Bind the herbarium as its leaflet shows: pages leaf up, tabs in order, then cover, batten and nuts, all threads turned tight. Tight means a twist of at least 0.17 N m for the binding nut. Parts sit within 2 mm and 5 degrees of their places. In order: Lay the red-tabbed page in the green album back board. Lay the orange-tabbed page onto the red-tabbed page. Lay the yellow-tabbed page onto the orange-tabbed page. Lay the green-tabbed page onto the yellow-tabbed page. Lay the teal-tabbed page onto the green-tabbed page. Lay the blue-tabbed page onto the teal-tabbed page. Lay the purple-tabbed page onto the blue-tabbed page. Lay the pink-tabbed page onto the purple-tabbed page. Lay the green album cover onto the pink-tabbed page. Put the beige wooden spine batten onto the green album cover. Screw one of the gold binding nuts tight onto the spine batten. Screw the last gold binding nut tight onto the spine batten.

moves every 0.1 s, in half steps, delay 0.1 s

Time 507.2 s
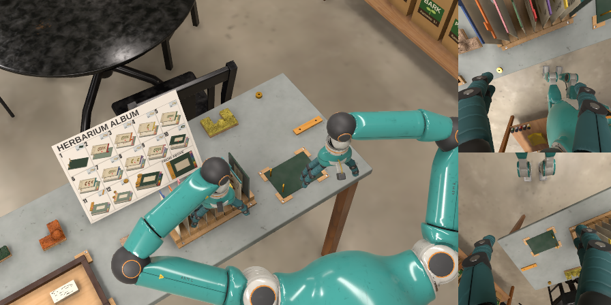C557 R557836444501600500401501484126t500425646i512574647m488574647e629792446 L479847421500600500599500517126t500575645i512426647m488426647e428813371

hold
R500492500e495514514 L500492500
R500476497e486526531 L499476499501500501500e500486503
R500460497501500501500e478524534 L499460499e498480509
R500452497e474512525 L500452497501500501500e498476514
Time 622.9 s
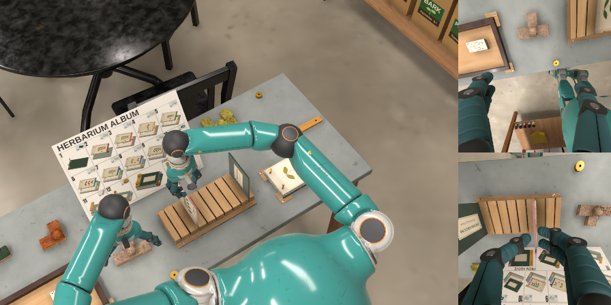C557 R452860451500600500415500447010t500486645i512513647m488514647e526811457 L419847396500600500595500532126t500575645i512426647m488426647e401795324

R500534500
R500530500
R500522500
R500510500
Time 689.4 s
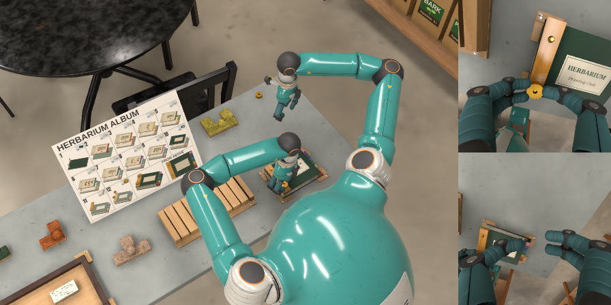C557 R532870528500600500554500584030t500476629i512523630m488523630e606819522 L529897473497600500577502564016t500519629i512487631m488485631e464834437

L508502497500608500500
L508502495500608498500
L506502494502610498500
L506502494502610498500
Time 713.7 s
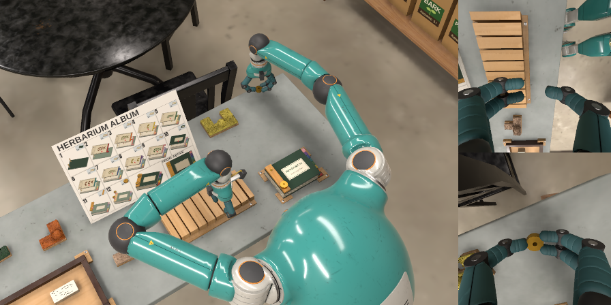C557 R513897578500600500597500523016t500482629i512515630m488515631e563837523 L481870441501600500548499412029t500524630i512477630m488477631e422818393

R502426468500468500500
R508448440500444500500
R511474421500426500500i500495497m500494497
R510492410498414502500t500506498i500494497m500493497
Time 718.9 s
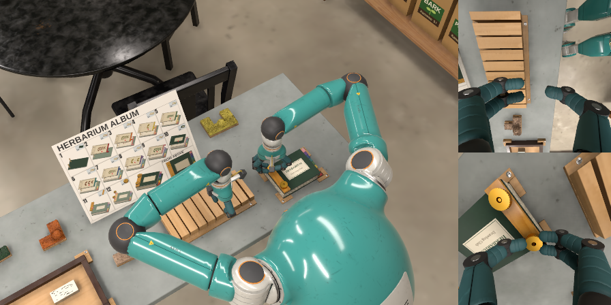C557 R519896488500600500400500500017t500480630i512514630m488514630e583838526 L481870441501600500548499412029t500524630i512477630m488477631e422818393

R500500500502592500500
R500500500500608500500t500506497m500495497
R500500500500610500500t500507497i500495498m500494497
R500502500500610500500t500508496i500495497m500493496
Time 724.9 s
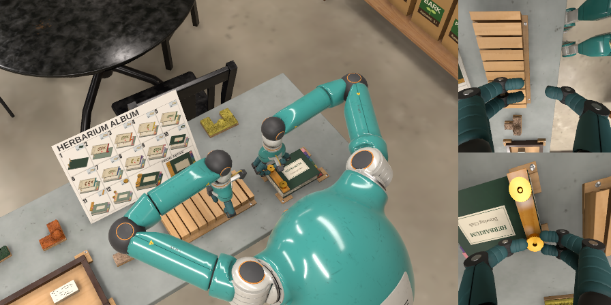C557 R519896488500600500405500469017t500482629i512515631m488516631e583838526 L481870441501600500548499412029t500524630i512477630m488477631e422818393

R498500500502606498500
R498498500500608500500i500494497
R498500500500608500500
R498500500500608500500
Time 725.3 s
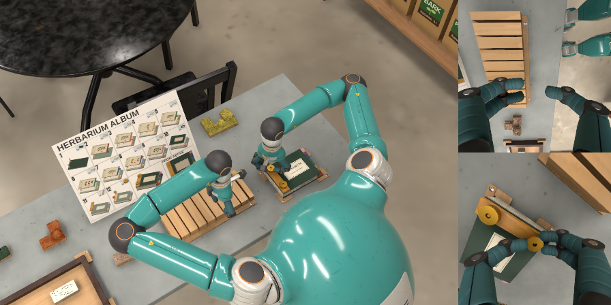C557 R519896488500600500411500545016t500482629i512515631m488516631e582839526 L481870441501600500548499412029t500524630i512477630m488477631e422818393

R498500500502610500500
R498500500502610500500
R498500500500608500500e500500500
R498500500500608500500
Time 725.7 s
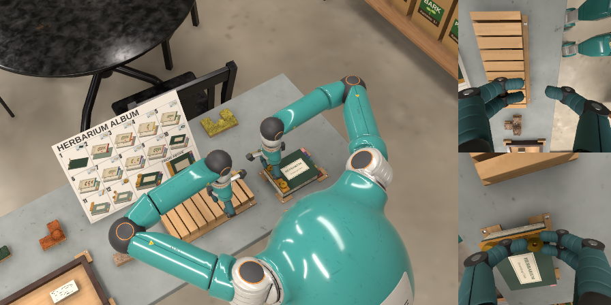C557 R518897488500600500473500596016t500482629i512515630m488516631e582841525 L481870441501600500548499412029t500524630i512477630m488477631e422818393

R498500500500608500500
R498500500500608500500
R500500500502608500500
R500500500502608500500
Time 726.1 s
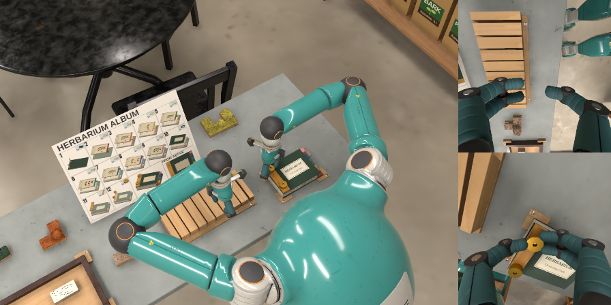C557 R518897488500600499553500585016t500482629i512515630m488516631e582842525 L481870441501600500548499412029t500524630i512477630m488477631e422818393

R500500500500608500500
R500500500500608500500t500507497m500492496
R500500500502608500500e502500500
R500500500502608500500
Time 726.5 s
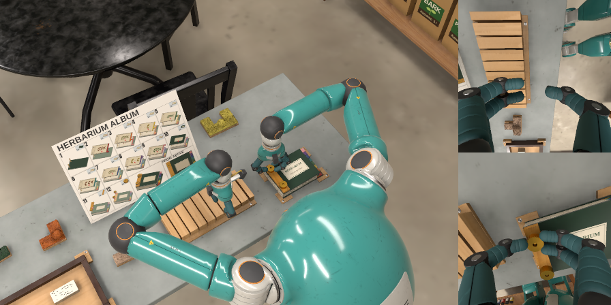C557 R518897488500600499598500519016t500482629i512515631m488516631e583844525 L481870441501600500548499412029t500524630i512477630m488477631e422818393

R500500502502610500500
R500500502502610500500
R500500500502608502500
R500500500502608502500
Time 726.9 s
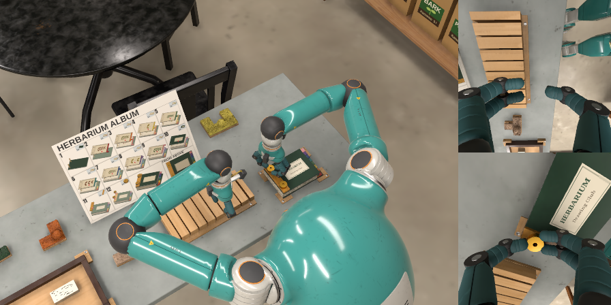C557 R519897488500600500580500440016t500482629i512515631m488516631e583845525 L481870441501600500548499412029t500524630i512477630m488477631e422818393

R500500500500608500500
R500500502500608500500
R500500502502610500500e498502500
R500500500502610500500t500505498i500495498m500493497
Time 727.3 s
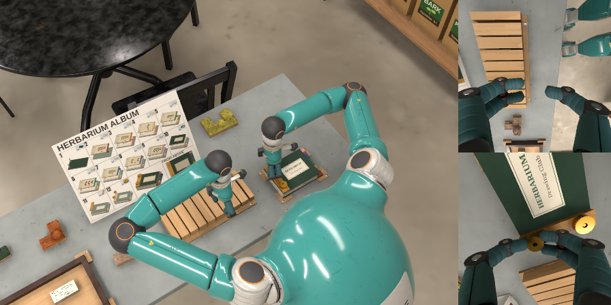C557 R519897488499600500510500401016t500482629i512515631m488516631e584847524 L481870441501600500548499412029t500524630i512477630m488477631e422818393

R500500500502608500500t500502499i500498499m500498499
R500500502502592500500t500499500i500501500m500501500
R500500502500516500500t500498500i500502500m500502500
R498500502500436500500t500497500i500503500m500503500
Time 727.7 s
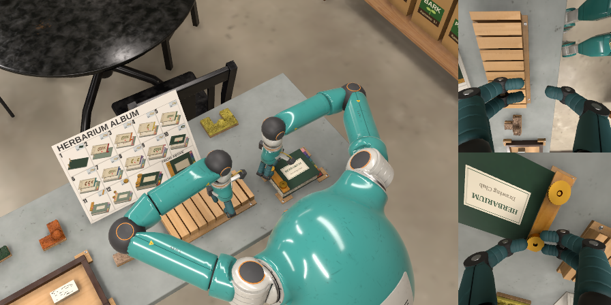C557 R519897488499600501445500417018t500481630i512516631m488517631e583849524 L481870441501600500548499412029t500524630i512477630m488477631e422818393

R498500502500398500500
R500500502498392500500
R500500500498392498500
R500500500500392500500e498486502
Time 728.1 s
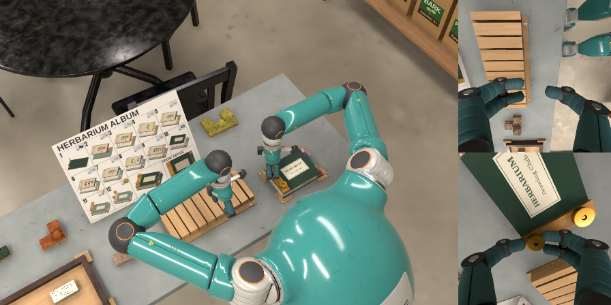C557 R519897489499600500516500401023t500479629i512519631m488520631e584847524 L481870441501600500548499412029t500524630i512477630m488477631e422818393

R498500500500392500500i500501500
R498500500498392500500
R498500500498392500500
R500500500500392500500
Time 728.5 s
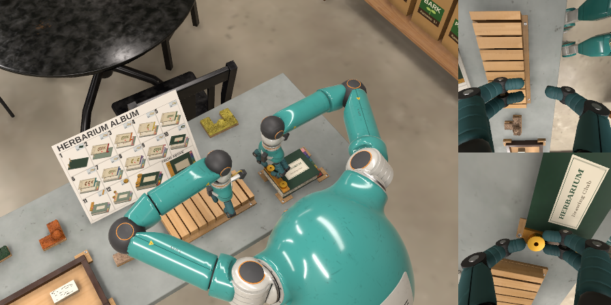C557 R518897488500600499583500445024t500478629i512519631m488520631e583845525 L481870441501600500548499412029t500524630i512477630m488477631e422818393

R500500498500392500500
R498500498498390500500e498488502
R498500500498390500500
R500498500500392500500
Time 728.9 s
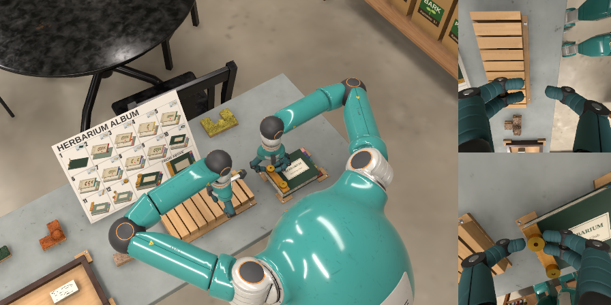C557 R518897488500600499597500525024t500478630i512520631m488520631e583844525 L481869441501600500548499412029t500524630i512477630m488477631e422818393

R500500500500392500500
R500500500498392500500
R500500500498392500500
R500500498500392500500
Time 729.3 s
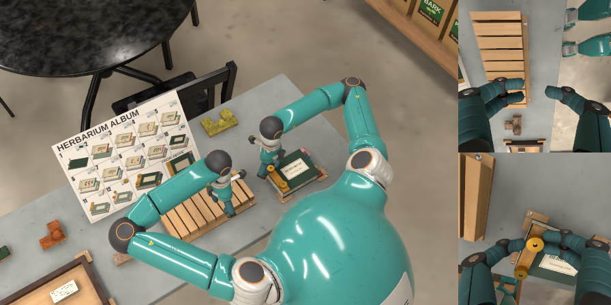C557 R518897488500600499547500588024t500478630i512520631m488520631e582842525 L481870441501600500548499412029t500524630i512477630m488477631e422818393

R500500498500392500500e498488502
R500500500498392500500
R502498500498392500500
R502498500498392500500
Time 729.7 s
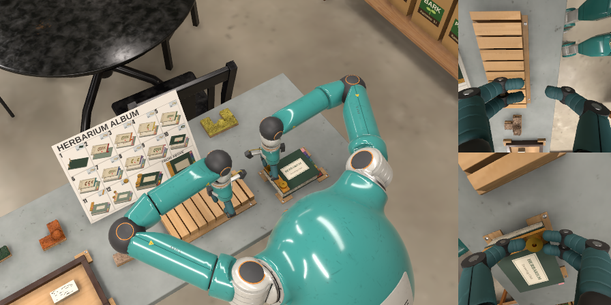C557 R518897488500600500467500594024t500478630i512520631m488520631e582840525 L481870441501600500548499412029t500524630i512477630m488477631e422818393

R502500500498392500500
R500502500500392500500t500501500
R500500500500392500500
R500500500498392500500i500495500m500495500
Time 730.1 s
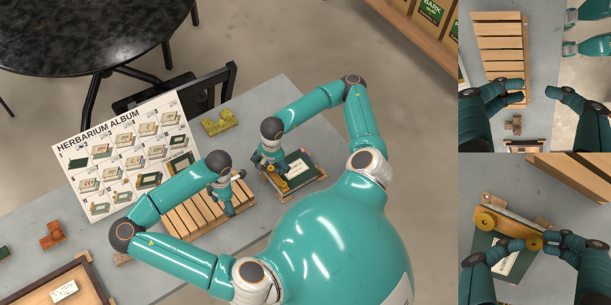C557 R518896488500600501408500540024t500478630i512520631m488520631e582840525 L481870441501600500548499412029t500524630i512477630m488477631e422818393

R502500502498392500500e502488500
R502500502500398500500i500494500m500494500
R500500502500438500500i500494500m500494500
R500500500500478498500i500499499m500494499
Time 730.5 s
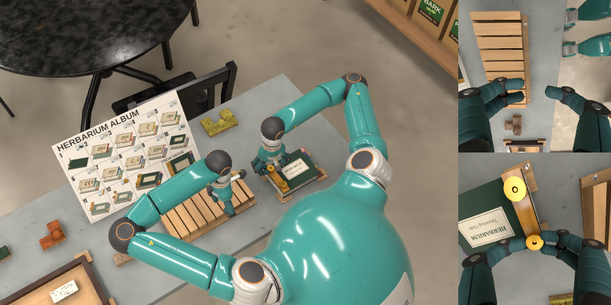C557 R518896488499600501406500466019t500479630i512516632m488515631e583838526 L481870441501600500548499412029t500524630i512477630m488477631e422818393

Rt500502499i500498498m500499499
Rt500505497i500496497m500498497
R502500500500510500500t500506497i500495497m500497497
R502500500500548500500
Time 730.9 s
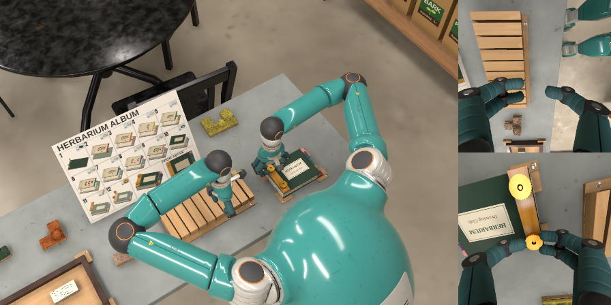C557 R518896488500600501407501463017t500480629i512515631m488514631e582838526 L481870441501600500548499412029t500524630i512477630m488477631e422818393

R502500500500586500500t500506498i500494498m500495498
R502500500502604500500
R502500500502608500500
R502500500502608500500t500506497i500493497m500493497e502500500
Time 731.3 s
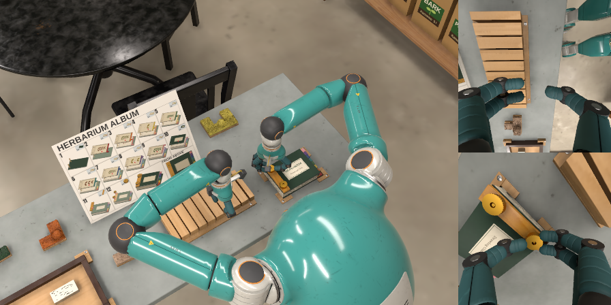C557 R519896488501600501403500526017t500481629i512515631m488514631e582839526 L481870441501600500548499412029t500524630i512477630m488477631e422818393

R502500498502608500500t500507496i500492496m500493496
R500500498500608500500
R500500498500608502500m500493496
R500500498502608500500
